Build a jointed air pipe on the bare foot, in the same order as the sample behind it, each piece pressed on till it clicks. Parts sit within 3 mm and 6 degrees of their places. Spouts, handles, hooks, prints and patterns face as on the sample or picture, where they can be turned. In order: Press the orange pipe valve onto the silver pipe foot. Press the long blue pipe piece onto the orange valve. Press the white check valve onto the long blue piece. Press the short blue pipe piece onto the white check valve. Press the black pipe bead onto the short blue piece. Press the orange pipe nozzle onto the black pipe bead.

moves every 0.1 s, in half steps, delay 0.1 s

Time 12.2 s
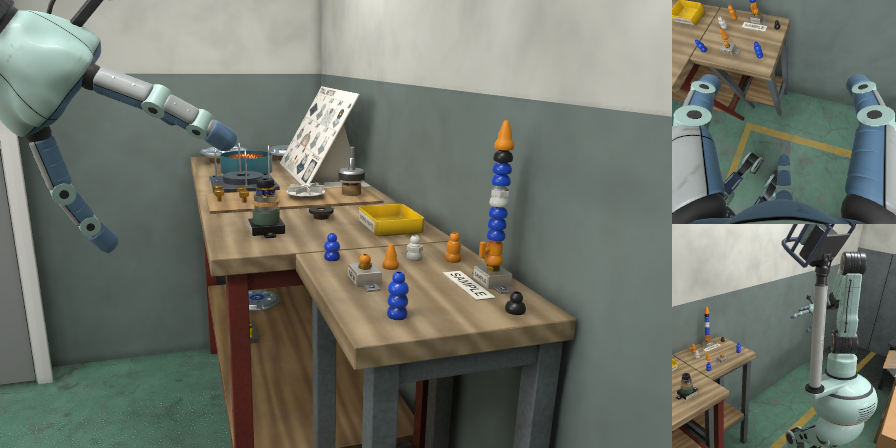C516 R462521373564565541516541410142t500418647i571541647m429541647e376418387

hold
B504501500
B516502500
B531504500
B544505500
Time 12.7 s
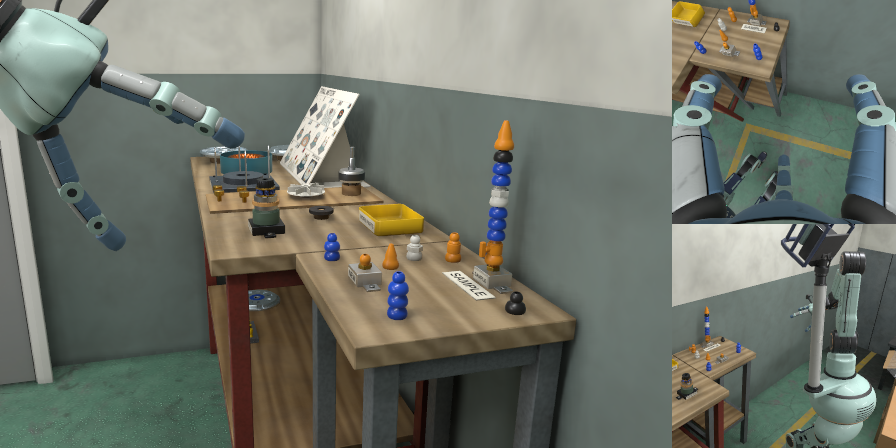C516 R468520373564565541516541410142t500418647i571541647m429541647e382418388

B553506500
B556507499
B554507499
B547506500
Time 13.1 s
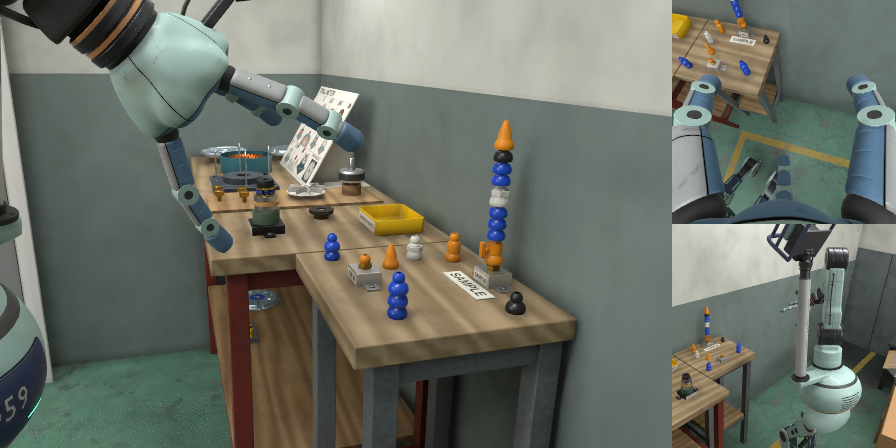C516 R493521374564565541515541410142t500418647i571541647m429541647e406418389

B535504500
B520502500
hold
hold
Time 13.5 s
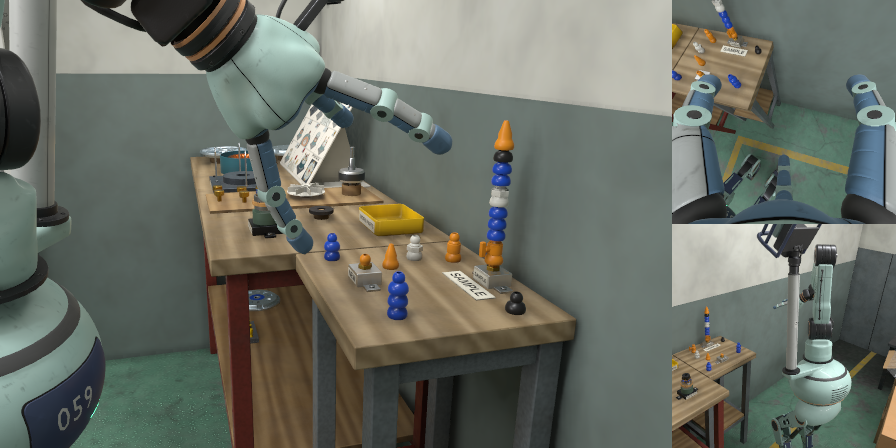C516 R504521374564565541515541410142t500418647i571541647m429541647e417418389

hold
hold
hold
hold
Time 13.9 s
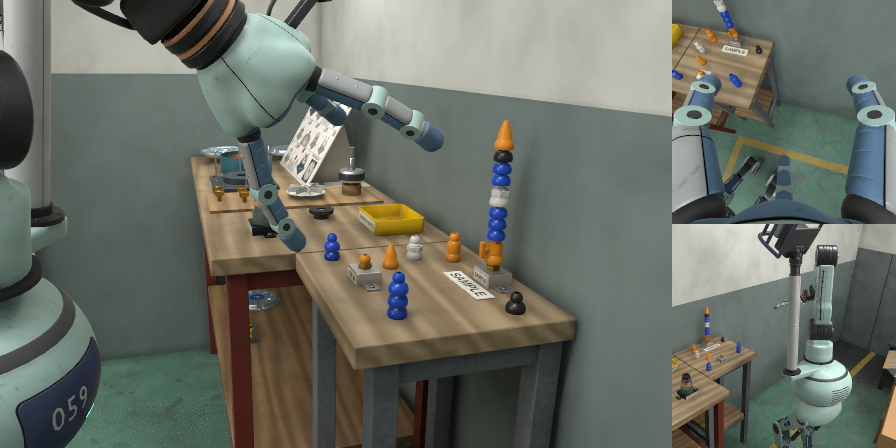C516 R503521374564565541516541410142t500418647i571541647m429541647e416418389

hold
R503504510502498502500t500503500i497498500m503498500
R510508521502494502500t500512500i490494500m510494500
R518514538505492506500i490494500m510494500
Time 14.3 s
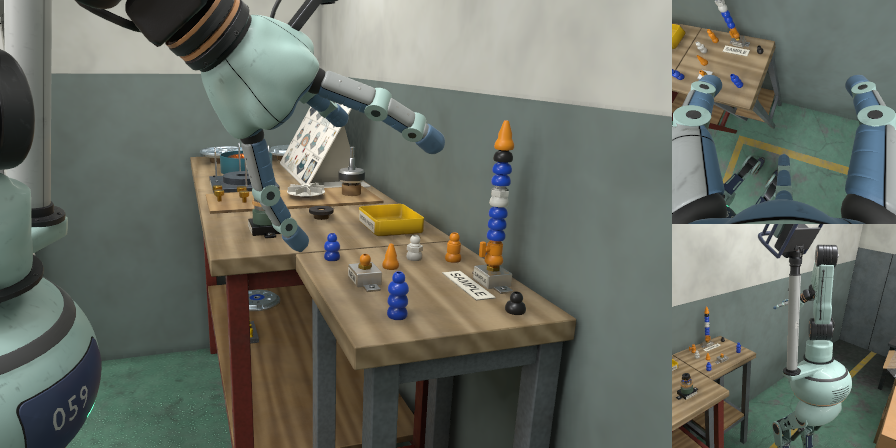C516 R503521376563565542516542411142t500420647i569540647m431540647e416418388

R522520556507494509500t500510499i491495499m509495499
R529528574509502513500t500507499i491495499m509495499
R534532585512508517500t500505500i490495500m510495500
R537532593510510519500t500505500i489494500m511494500
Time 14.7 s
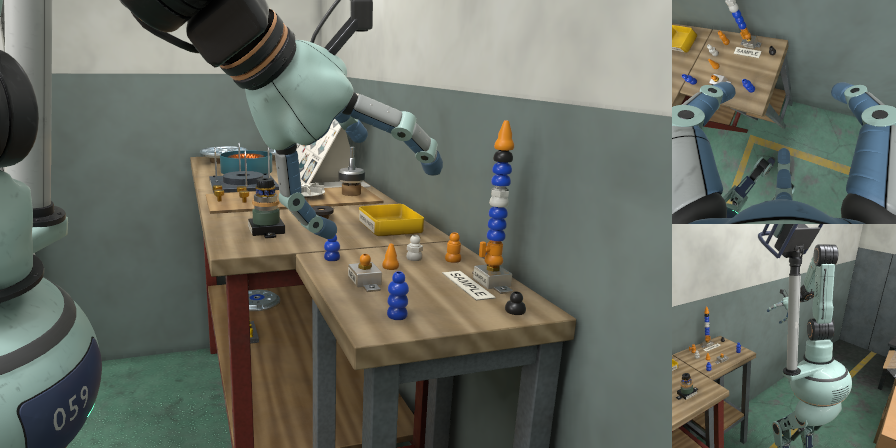C516 R509527392556568547512549414111t500435646i554531646m446531646e422419385

R537532593508512519500t500506500i489494500m511494500
R535532593508516519500t500508500i490494500m510494500
R537532593508518519500t500509500i490494500m510494500
R537532595506518518500t500509500i490494500m510494500
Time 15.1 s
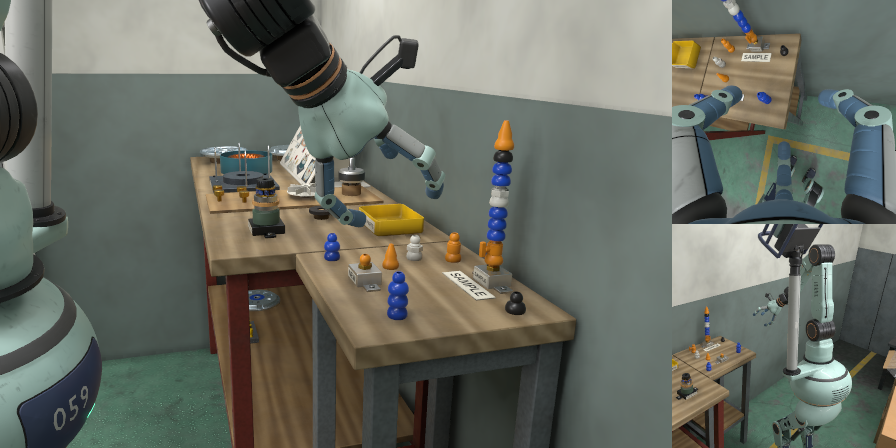C516 R517535412550574545495555416086t500443646i542524647m458524647e431421384

R537530595506520518500t500509500i490494500m510494500
R537530595506522516500t500508500i496497500m504497500
R537532595504526516500t500512500i496497500m504497500
R537532595501528514500t500512500i497498500m503498500
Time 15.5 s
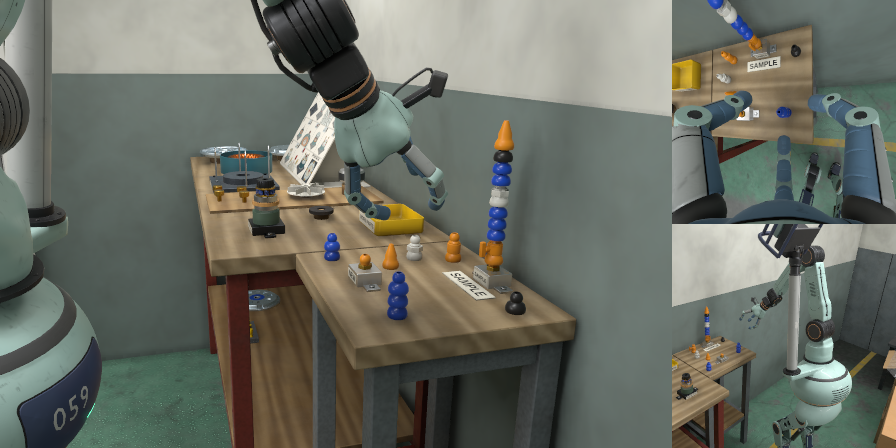C516 R524542433547579539474555421066t500455646i534519647m466519647e444425391

R537530595503528512500t500504500i493496499m507497499
R537530595503530512500t500517496i475486491m525486491
R537530593503534510500t500506499i493496498m507496498
R537530595503536508500t500501501i506504502m494503502
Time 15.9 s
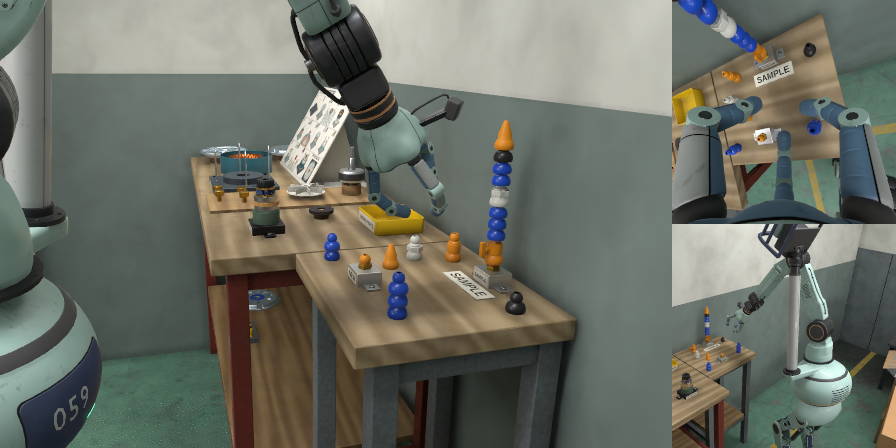C516 R532550454547583529451552430031t500470644i517510642m483510642e455432404

R539530593505536506500
R537528589507536505500
R534528585506538503500
R534526581506538501500
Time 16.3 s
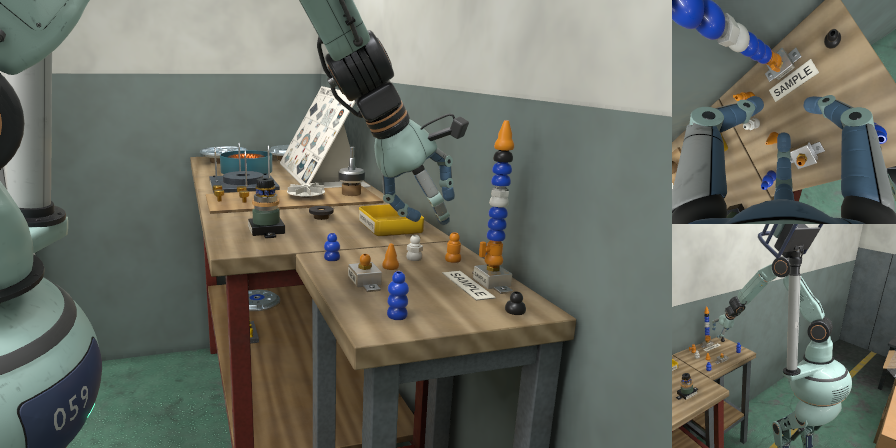C516 R539557473550585519431552449054t500465647i530518647m470517647e463443419

R532528579506536501500
R529528576508536501500
R529528572510536499500
R526526566510534499500
